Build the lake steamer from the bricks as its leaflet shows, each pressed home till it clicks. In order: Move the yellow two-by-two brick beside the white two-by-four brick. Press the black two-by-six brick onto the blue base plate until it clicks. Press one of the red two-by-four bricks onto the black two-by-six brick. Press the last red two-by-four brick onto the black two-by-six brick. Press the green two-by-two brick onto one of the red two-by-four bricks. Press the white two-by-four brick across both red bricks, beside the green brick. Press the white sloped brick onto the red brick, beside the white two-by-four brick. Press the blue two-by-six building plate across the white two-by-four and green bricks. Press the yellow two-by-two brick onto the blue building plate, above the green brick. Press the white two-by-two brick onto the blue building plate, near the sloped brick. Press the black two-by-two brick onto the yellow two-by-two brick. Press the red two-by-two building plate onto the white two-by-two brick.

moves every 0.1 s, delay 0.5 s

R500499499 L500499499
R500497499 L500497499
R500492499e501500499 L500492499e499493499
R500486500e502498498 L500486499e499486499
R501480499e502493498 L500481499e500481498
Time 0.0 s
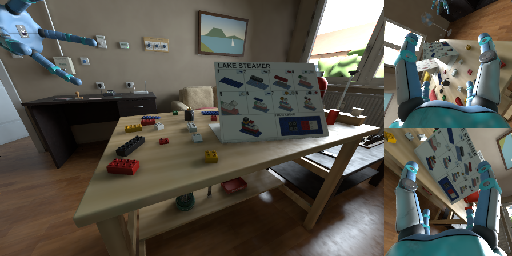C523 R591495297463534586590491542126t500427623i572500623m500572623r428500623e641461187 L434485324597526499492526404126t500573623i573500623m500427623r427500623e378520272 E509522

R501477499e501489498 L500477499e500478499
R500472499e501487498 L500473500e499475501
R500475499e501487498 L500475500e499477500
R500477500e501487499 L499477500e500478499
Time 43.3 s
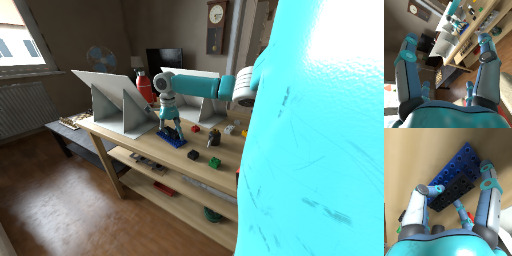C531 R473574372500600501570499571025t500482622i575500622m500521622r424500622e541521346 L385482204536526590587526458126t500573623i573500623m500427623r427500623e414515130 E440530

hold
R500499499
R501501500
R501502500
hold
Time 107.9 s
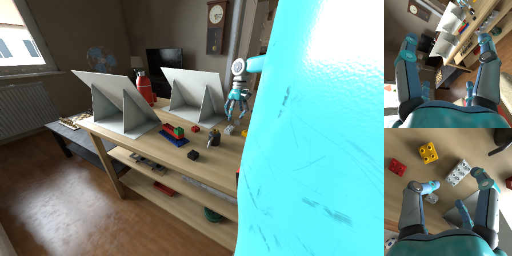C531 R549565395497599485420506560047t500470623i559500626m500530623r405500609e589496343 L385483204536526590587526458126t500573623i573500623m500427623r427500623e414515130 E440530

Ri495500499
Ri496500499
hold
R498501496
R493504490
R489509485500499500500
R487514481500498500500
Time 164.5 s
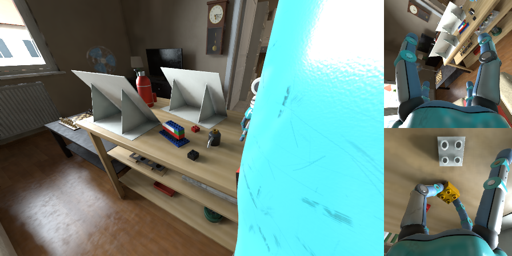C531 R565579376500600500428500570029t500479623i594500611m500521623r407500611e608499324 L385483204536526590587526458126t500573623i573500623m500427623r427500623e414515130 E440530

Ri498500501r503500502
hold
hold
R500488500i497500502r502500501
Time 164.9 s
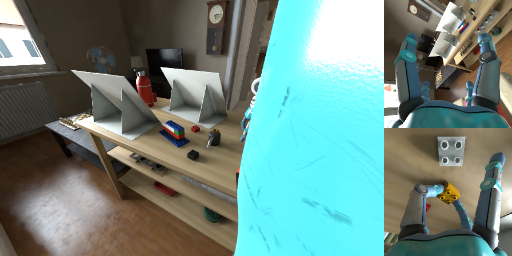C531 R565579376500600500428500570025t500481622i587500616m500520622r411500615e608499324 L385483204536526590587526458126t500573623i573500623m500427623r427500623e414515130 E440530

R500476500i496500502r503500502
R500463500
R499455500500499500500r503500502
R495451499500492500500i497500501r501500501
R488451499500485500500i496500502
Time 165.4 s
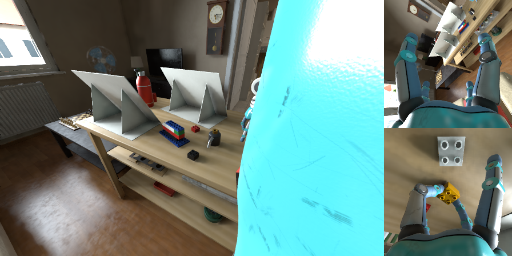C531 R565579376500600500428500570025t500481622i585500617m500520622r415500617e608499324 L385483204536526590587526458126t500573623i573500623m500427623r427500623e414515130 E440530

R476459498500480500500
R464469497500477500500i496500502r498500499
R455482497500477500500
R451492496499477500500
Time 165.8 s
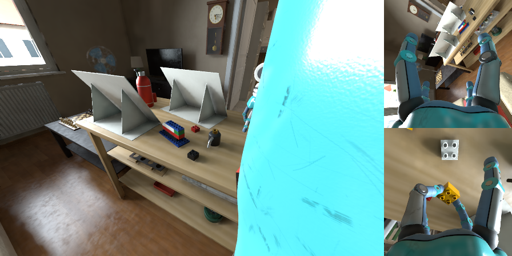C531 R565564376500600500428500569025t500481622i581500620m500520622r417500619e610491324 L385483204536526590587526458126t500573623i573500623m500427623r427500623e414515130 E440530

R450497496500477500500
R449499495500477500500
R450499495500478500500
R452499496500478500500
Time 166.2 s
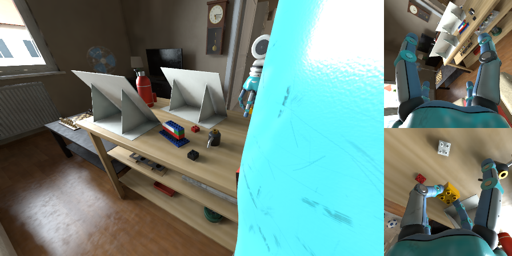C531 R555547375500600500411500546025t500481622i577500621m500520622r417500619e609483328 L385483204536526590587526458126t500573623i573500623m500427623r427500623e414515130 E440530

R454499496500479501500
R456498497500480501500
R455499496500479500500
R452500495500478500500
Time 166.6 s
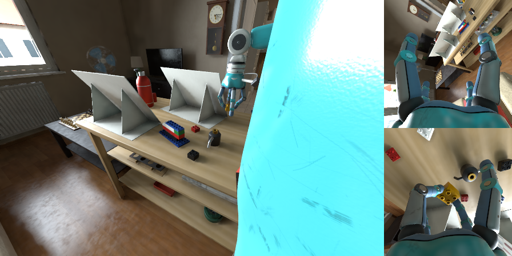C531 R533545373500600500401500513025t500481622i575500622m500520622r417500619e597478342 L385483204536526590587526458126t500573623i573500623m500427623r427500623e414515130 E440530

R449501495500477501500
R450504496500477501500
R457512496500478500500
R467521497500480500500
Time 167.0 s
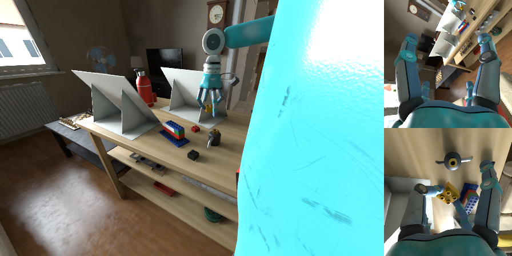C531 R512545371501600500402501480025t500481622i575500622m500520622r417500619e581479352 L385483204536526590587526458126t500573623i573500623m500427623r427500623e414515130 E440530

R481525498500486501500
R493523499
R499514499
R501505500
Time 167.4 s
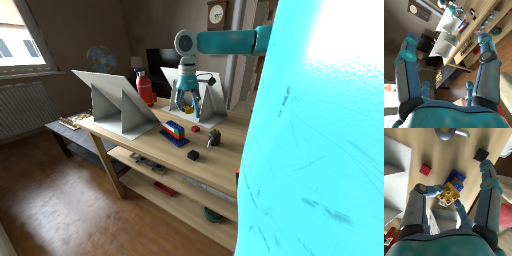C531 R491546369501600500415501448025t500481622i575500622m500520622r417500619e562491357 L385483204536526590587526458126t500573623i573500623m500427623r427500623e414515130 E440530

hold
hold
hold
R501501499501500500500
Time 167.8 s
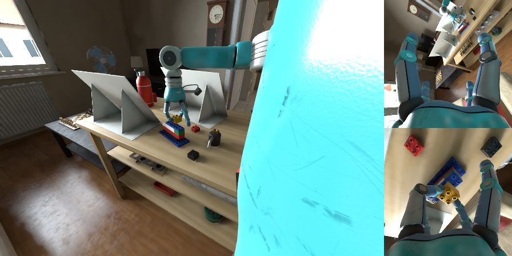C531 R481556368500600500427500431025t500481622i575500622m500520622r416500619e553499357 L385483204536526590587526458126t500573623i573500623m500427623r427500623e414515130 E440530

R501503498
R500503498501500500500
R500502499
R501502500
R501503500
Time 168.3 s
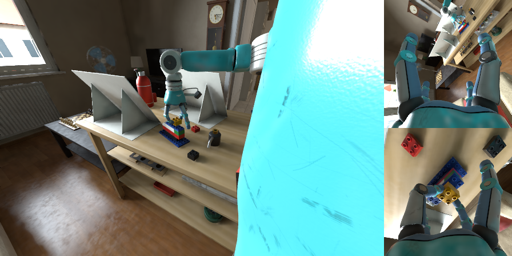C531 R481558368500600500427500432025t500481622i575500622m500520622r416500619e553500356 L385483204536526590587526458126t500573623i573500623m500427623r427500623e414515130 E440530

hold
hold
R500500500
R499500499
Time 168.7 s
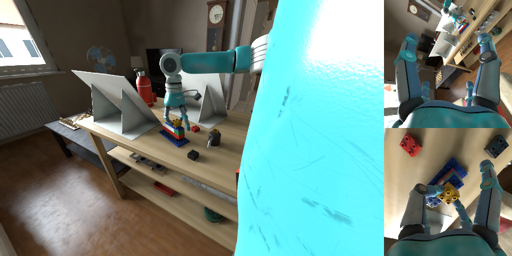C531 R481560368500600502427501432025t500481622i575500622m500520622r416500619e553501356 L385483204536526590587526458126t500573623i573500623m500427623r427500623e414515130 E440530

hold
R501500499
R502500499
R503500500
R502500501
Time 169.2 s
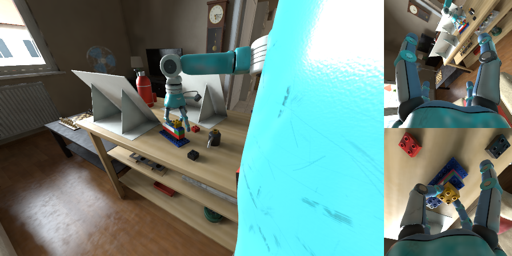C531 R480561368500600502427501432025t500481622i575500622m500520622r416500619e552501356 L385483204536526590587526458126t500573623i573500623m500427623r427500623e414515130 E440530

R500500501
R500503500
R500507500
R501511499
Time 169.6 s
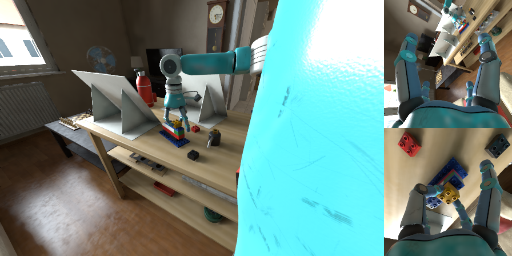C531 R481561368500600502427501432025t500481622i575500622m500520622r416500619e553501356 L385483204536526590587526458126t500573623i573500623m500427623r427500623e414515130 E440530

R501514499
R501513499
R501511500
R501506500
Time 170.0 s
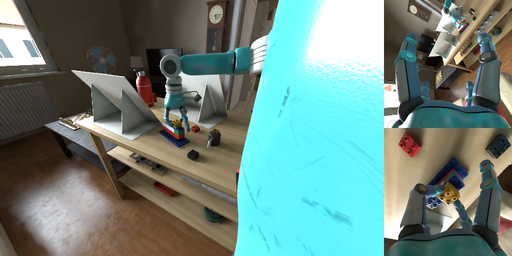C531 R480561368500600502427501432025t500481622i575500622m500520622r416500619e552502356 L385483204536526590587526458126t500573623i573500623m500427623r427500623e414515130 E440530

R501501500
R501501500
R501501500
hold
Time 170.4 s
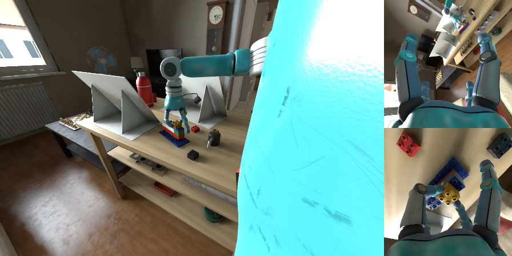C531 R480562369499600502427501432024t500481621i575500622m500519621r416500619e552502356 L385483203536526590587527458126t500573623i573500623m500427623r427500623e414515130 E440530

hold
R501501500t500513494m500481491
R501500500t500499500m500499500r499500500
Rt500499500m500501500
R501500500t500498500m500502500
Rt500497500m500503500
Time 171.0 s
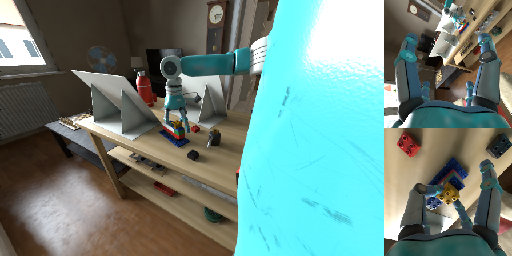C531 R480562368500600501427501431026t500480622i575500622m500519621r416500618e552502356 L385483204536526590587526458126t500573623i573500623m500427623r427500623e414515130 E440530

Rt500493500i506500497m500507500r496500498
Rt500493501i512500494m500509501r492500495
Ri517500490m500507501r492500494
R500496500t500497501i514500490r495500496
R501487500i509500493m500502501r494500495
R503476500500501500500i506500495r495500496
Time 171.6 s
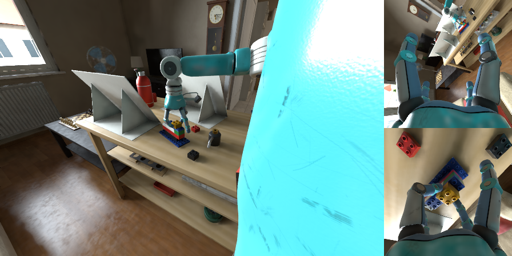C531 R481562368500600501427501432032t500477622i575500622m500522622r416500618e552502356 L385483204536526590587526458126t500573623i573500623m500427623r427500623e414515130 E440530

R513469498500504500500
R526467496500508500500i503500497
R539476495499511500500i502500498r499500499
R548487495499512500500
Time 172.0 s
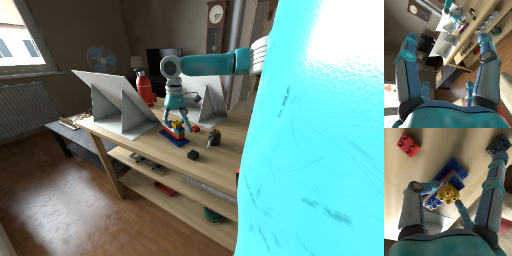C531 R481561368500600501427501432045t500471623i591500613m500529623r409500613e552502356 L385483204536526590587526458126t500573623i573500623m500427623r427500623e414515130 E440530

R552494494500513500500
R551497494500513500500i501500499r499500499
R543498495500510500500
R536499496499508500500
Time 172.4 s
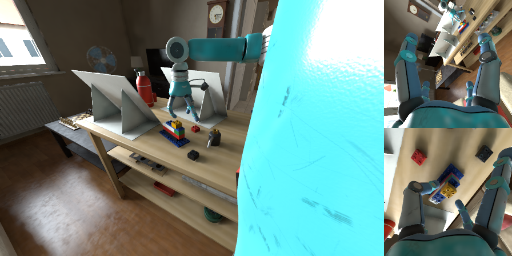C531 R491548367500600501420501440047t500470623i595500610m500531623r404500609e564491357 L385483204536526590587526458126t500573623i573500623m500427623r427500623e414515130 E440530

R532500495499508500500e524482486 Le500500500
R537500494499509500500e533507479 Le500500500
R545500494499511500500e542517471
R550499495500512500500e543516465
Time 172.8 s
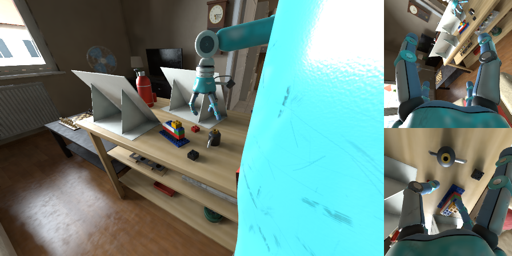C531 R512547365500600501410501455047t500470623i596500609m500531623r405500610e581474352 L385483204536526590587526458126t500573623i573500623m500427623r427500623e414515130 E440530

R552499495501512499500e542521459
R553500495500512499500e539535452
R552501495500513500500e531541449
R550509494500513500500e522543449
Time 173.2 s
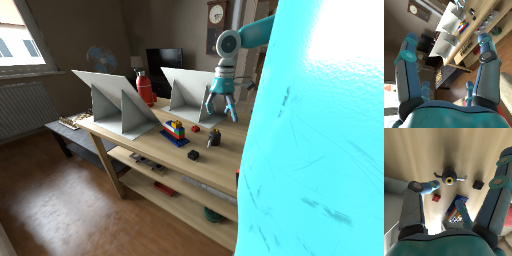C531 R526547363500600500406500466047t500470623i596500608m500531623r405500610e591471346 L385483204536526590587526458126t500573623i573500623m500427623r427500623e414515130 E440530

R545520494500513499500e514534456
R532531496500511499500e506524470
R518538498500509499500
R508535499500506500500
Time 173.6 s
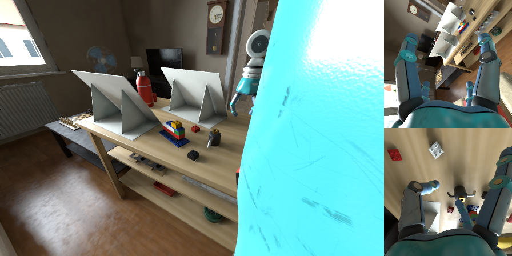C531 R549547361499600500401499485047t500470623i596500608m500531623r405500610e609482328 L385483204536526590587526458126t500573623i573500623m500427623r427500623e414515130 E440530

R502527499
R500516499
R500505500
hold
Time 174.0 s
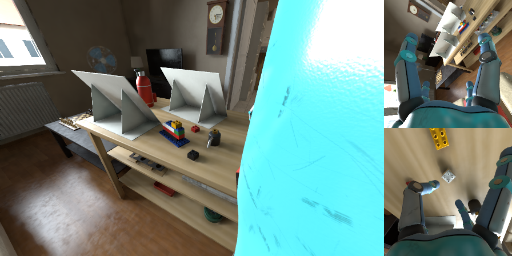C531 R565558359500600500400500503047t500470623i596500608m500531623r405500610e616497309 L385483204536526590587526458126t500573623i573500623m500427623r427500623e414515130 E440530

hold
R499500500
R497506500500497500500
R495513500500495500500
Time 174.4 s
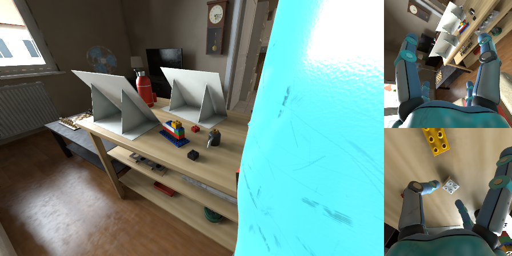C531 R566568359500600500400500506047t500470623i596500608m500531623r405500610e615502307 L385483204536526590587526458126t500573623i573500623m500427623r427500623e414515130 E440530

R495517500500495500500
R497519500500496500500
R499516500
R500511499
hold
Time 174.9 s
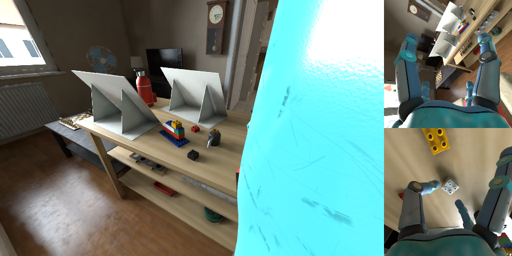C531 R565570359500600500400500504047t500470623i596500608m500531623r405500610e615503307 L385483204536526590587526458126t500573623i573500623m500427623r427500623e414515130 E440530

R500501499
hold
hold
Rt500504500m500496500
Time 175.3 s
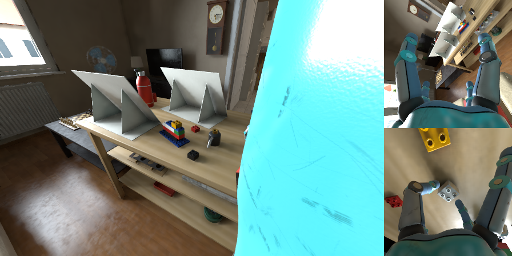C531 R564578359500600500400500499047t500470623i596500608m500531623r405500610e613506308 L385483204536526590587526458126t500573623i573500623m500427623r427500623e414515130 E440530

Rt500512500m500488500
Rt500512500m500488500
hold
Rt500507497i499500501m500489496r499500499
Rt500516491i496500504m500475486r502500501
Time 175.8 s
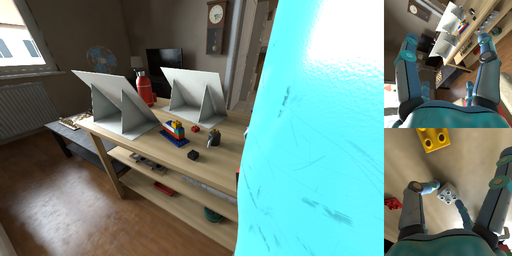C531 R564579359500600500400500499047t500470623i596500608m500531623r405500610e613507308 L385483204536526590587526458126t500573623i573500623m500427623r427500623e414515130 E440530

Rt500524484i495500504m500466476r504500504
Rt500522486i495500504m500468478r506500505
Rt500524485i495500504m500465476r505500504
Rt500525484i495500504m500464474r505500503
Ri494500504r504500503
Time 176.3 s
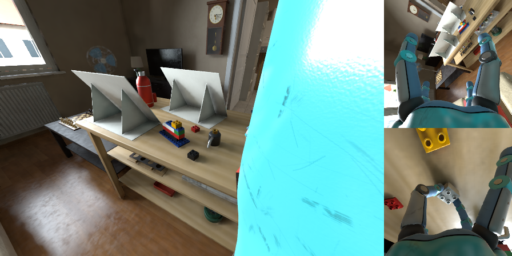C531 R564579359500600500400500499028t500480624i596500608m500522624r405500610e613507308 L385483204536526590587526458126t500573623i573500623m500427623r427500623e414515130 E440530

R500497500i494500504
R500486500i494500504r504500502
R500474500i494500503r502500501
R500461501
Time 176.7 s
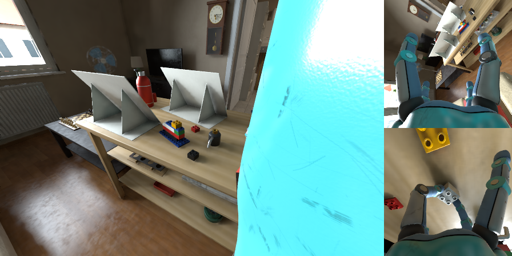C531 R564579359500600500400500499025t500482622i591500613m500520623r411500614e613507308 L385483204536526590587526458126t500573623i573500623m500427623r427500623e414515130 E440530

R499451501500499500500m500463473r503500502
R493448501499496500500i496500502r504500502
R484451503499492500500e499484516
R470461506500490500500i496500502r501500501e490490527
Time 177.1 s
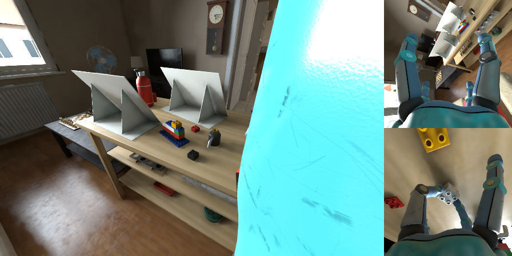C531 R564577359500600500400500499025t500482622i585500617m500520623r415500617e613506308 L385483204536526590587526458126t500573623i573500623m500427623r427500623e414515130 E440530

R458473509500489501500r502500501
R451486510500489501500
R448494511500489500500r499500499
R447498511500489500500r499500499
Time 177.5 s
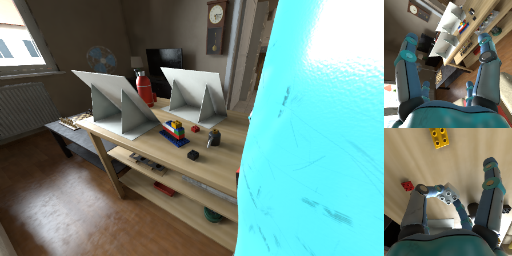C531 R563557359500600500400500497025t500482622i579500620m500520623r418500619e616496311 L385483204536526590587526458126t500573623i573500623m500427623r427500623e414515130 E440530

R447499511500490501500r501500500
R447499511500490501500
R448499511500489501500
R447499511500489501500r503500501e453509527
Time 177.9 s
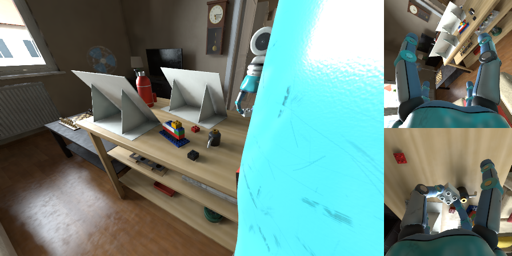C531 R543545363499600500402499478025t500482622i576500622m500520623r422500621e605493330 L385483204536526590587526458126t500573623i573500623m500427623r427500623e414515130 E440530

R447499511500489501500e451516522
R447499511500489501500
R447499510500489501500
R447500510500489501500
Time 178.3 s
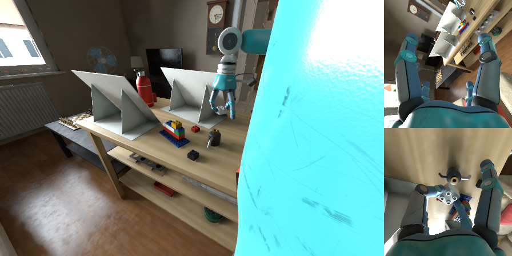C531 R523545367500600500406499465025t500482622i576500622m500520623r422500621e592491343 L385483204536526590587526458126t500573623i573500623m500427623r427500623e414515130 E440530

R448505510500489501500
R457515508501490501500
R468523506501491501500
R484525504
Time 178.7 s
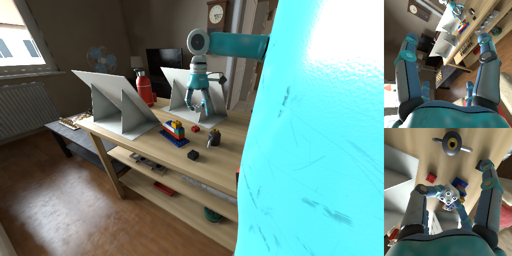C531 R499545372499600499414499450025t500482622i576500622m500520623r425500622e570496353 L385483204536526590587526458126t500573623i573500623m500427623r427500623e414515130 E440530

R495521501
R501512500500500500500
R501503499
hold
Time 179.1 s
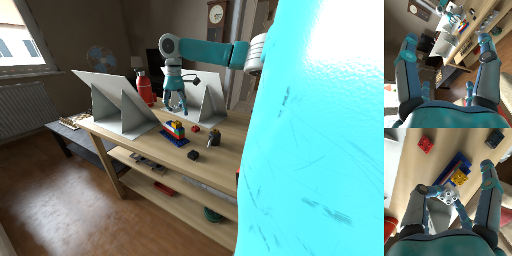C531 R478549376499600499423498436025t500482622i576500622m500520623r425500622e548502356 L385483204536526590587526458126t500573623i573500623m500427623r427500623e414515130 E440530

hold
R501501500501499501500
R500503500
R500503499
